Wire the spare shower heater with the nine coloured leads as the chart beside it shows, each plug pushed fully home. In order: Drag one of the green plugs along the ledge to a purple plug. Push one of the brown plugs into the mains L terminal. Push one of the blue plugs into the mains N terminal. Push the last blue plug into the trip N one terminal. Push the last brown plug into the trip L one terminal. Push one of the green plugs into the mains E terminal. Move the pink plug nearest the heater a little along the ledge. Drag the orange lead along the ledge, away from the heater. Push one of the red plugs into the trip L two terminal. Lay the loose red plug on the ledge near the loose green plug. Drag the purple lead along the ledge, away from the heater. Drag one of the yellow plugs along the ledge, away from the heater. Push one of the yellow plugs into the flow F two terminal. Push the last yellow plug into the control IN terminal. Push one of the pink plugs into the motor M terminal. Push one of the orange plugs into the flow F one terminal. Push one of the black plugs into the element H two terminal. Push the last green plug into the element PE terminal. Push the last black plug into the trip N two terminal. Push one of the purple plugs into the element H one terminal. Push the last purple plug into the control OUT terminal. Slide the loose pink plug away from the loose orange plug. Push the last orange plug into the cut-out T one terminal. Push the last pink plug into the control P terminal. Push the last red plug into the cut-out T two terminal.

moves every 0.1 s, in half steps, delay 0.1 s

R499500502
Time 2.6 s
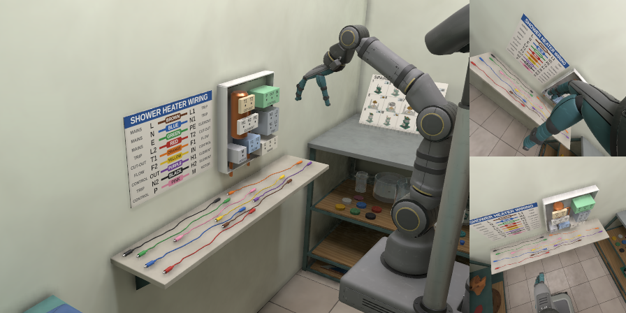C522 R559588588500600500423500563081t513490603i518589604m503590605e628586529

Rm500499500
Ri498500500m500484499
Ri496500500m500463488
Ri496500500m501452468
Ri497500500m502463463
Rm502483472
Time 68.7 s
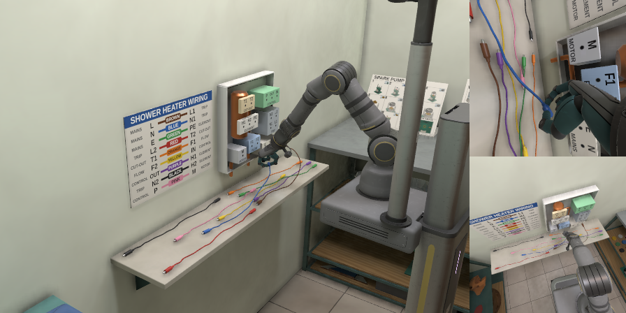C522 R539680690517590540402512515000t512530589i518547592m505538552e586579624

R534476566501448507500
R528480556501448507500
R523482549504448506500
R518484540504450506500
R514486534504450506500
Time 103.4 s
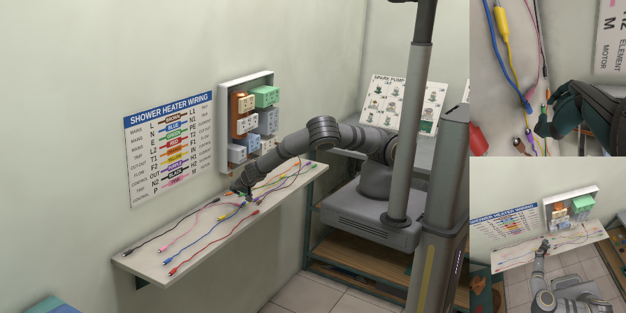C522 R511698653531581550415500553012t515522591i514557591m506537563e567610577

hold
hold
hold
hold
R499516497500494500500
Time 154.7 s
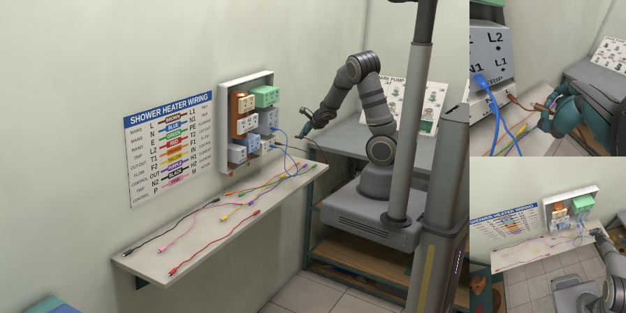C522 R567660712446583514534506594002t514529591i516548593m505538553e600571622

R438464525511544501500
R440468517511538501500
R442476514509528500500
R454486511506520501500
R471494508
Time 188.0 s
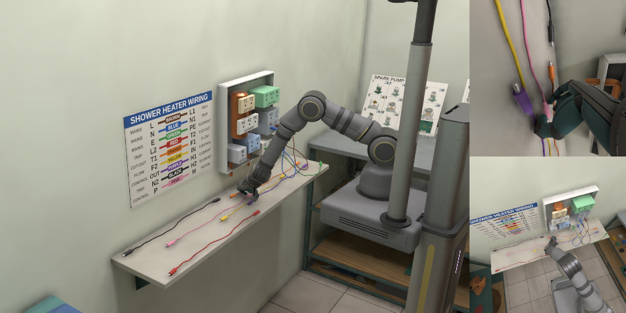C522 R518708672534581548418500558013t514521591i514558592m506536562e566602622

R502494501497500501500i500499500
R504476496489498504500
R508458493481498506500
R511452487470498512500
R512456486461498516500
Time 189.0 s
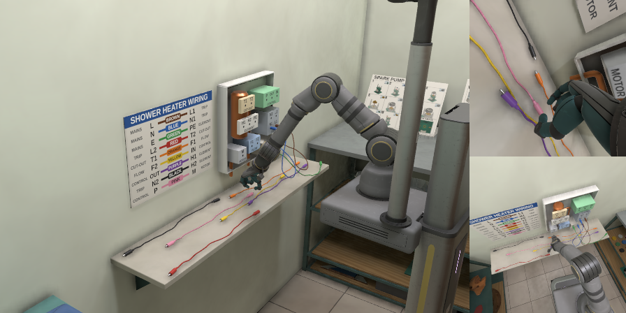C522 R520698667518598513416508554012t514522591i514557592m506536562e579587629

R501486494453498528500
R501492494453500528500
R500498496453500528500e523506543
R499506497453500528500
R495512502454502529500
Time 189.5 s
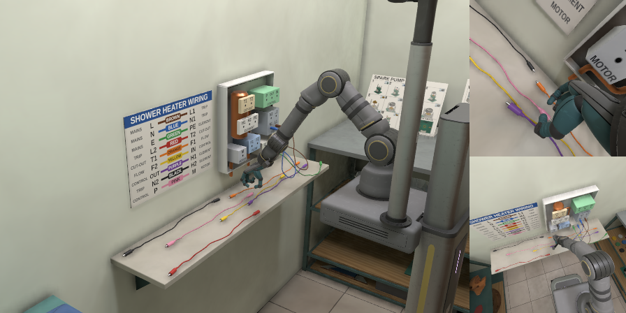C522 R519697664500598482414509551012t514522591i514557592m506536562e584587636

R489520504455502531500e515540563
R484524505455502531500e514552567
R479524512457502532500
R471518517459502533500
R465506525462502532500
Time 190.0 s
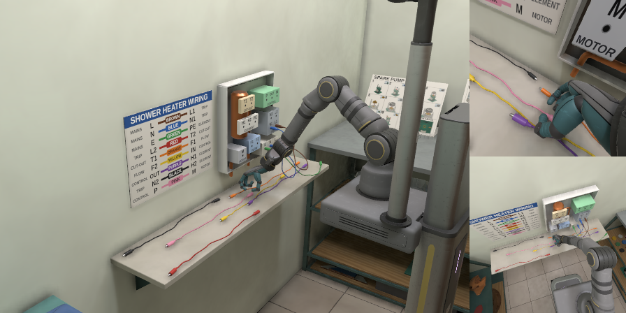C522 R515700664480587454414506550012t514522591i514557592m506536562e586596648

R462496528468500529500
R462498523474500525500
R465504516484498519500
R475506510489500513500
hold
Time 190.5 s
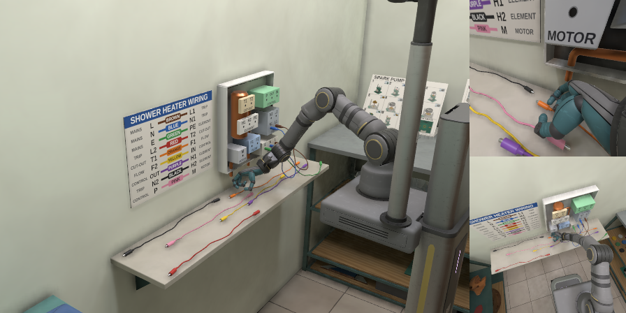C522 R508701668468574441413501549012t514522591i514557592m506536562e586607654

hold
hold
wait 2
R502500501
R506500501 B501502500
R512500504 B503504500
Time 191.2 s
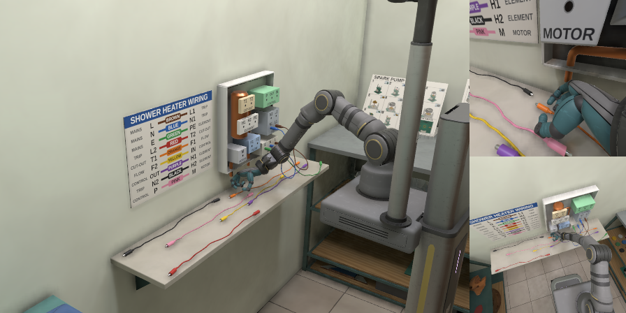C522 R507701668466573440413500549012t514522591i514557592m506536562e585608655

R518500504 B505506500
R524500505 B507508500
R530500506 B508509500
R533498505 B509510500
R538498508 B510511500
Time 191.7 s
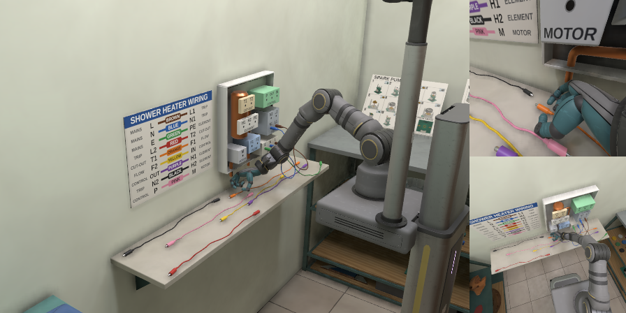C522 R506701668466573440413500549012t514522591i514557592m506536562e582606655

R538498508 B510512500
R538500508 B510512501
R537500507 B509511501
R535500506 B508509500
R530500506 B507507500
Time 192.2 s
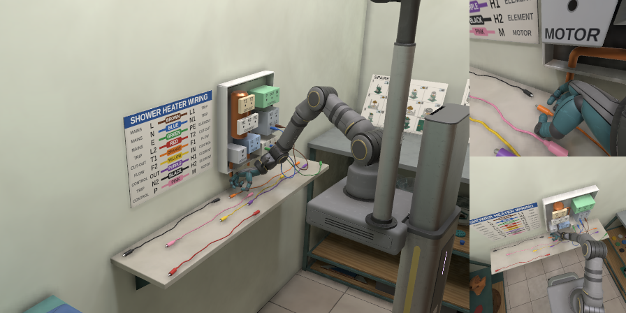C522 R506701668466573440413500549012t514522591i514557592m506536562e578604654

R524498505 B506506500
R516500504 B504504500
R511498501
hold
R504498502
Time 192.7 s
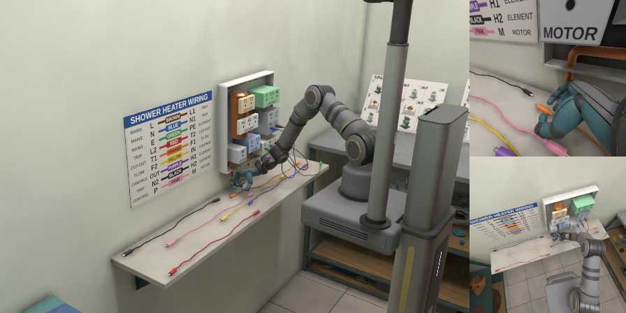C522 R507701668466573440413500549012t514522591i514557592m506536562e577604655

hold
hold
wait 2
R489506504500514500500
R478514505500526500500
R470524503500534500500
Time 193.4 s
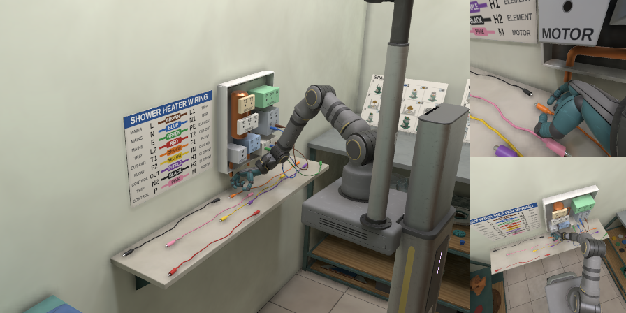C522 R506701669465573441414500552012t514522591i514557592m506536562e577604655

R470530503500534500500
R476532499501526498500
R484532496501516498500
R491526496
R495518497
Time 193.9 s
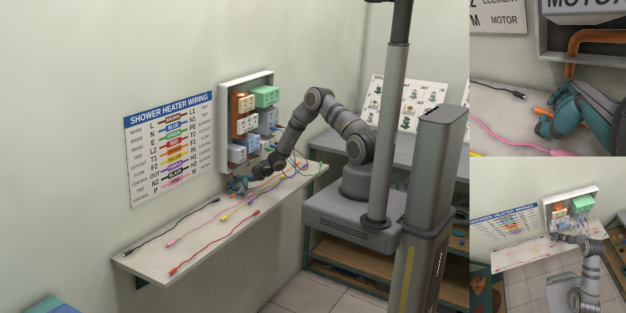C522 R501707669455573449425500566012t514522591i514557592m506536562e576607656

hold
hold
Rm499500500
hold
hold
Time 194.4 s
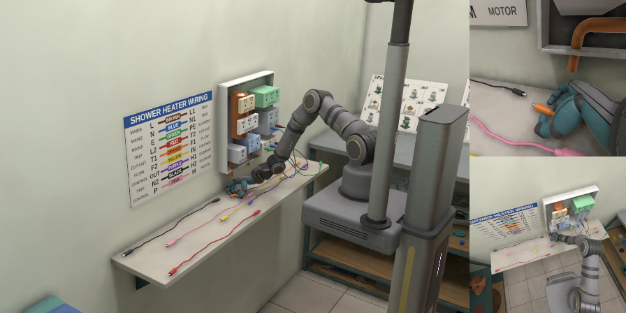C522 R500708669455573449426500567012t514522591i514557592m505536562e576608656

hold
hold
Ri500499500
Rt500505500i500495500
hold
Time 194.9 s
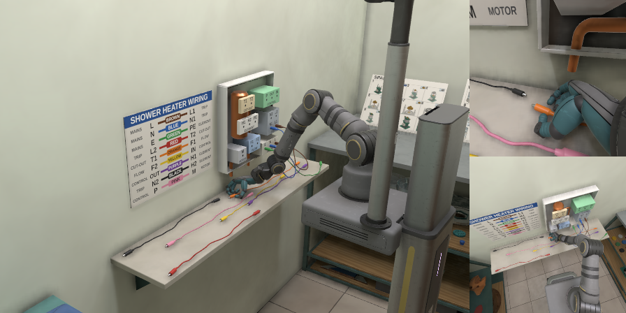C522 R500708669455573449426500567012t514522591i514557592m505536562e576608656

Ri500495500
Ri501495500
Ri501495500
Rt500502500i501495500
Rt500498499i500499499
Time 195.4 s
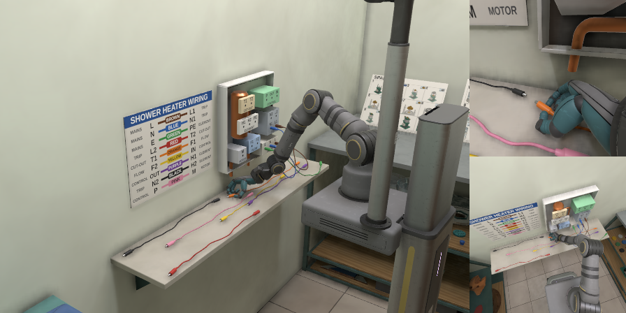C522 R500708669455573449426500567004t515527591i515550592m505536562e576608656

Rt500503498i500496497m500500499
Rt500508495i501492494m501500497
Rt501511495i502490494
Rt500506497i501494497m500500497
Rt501507498i501493498m500500497
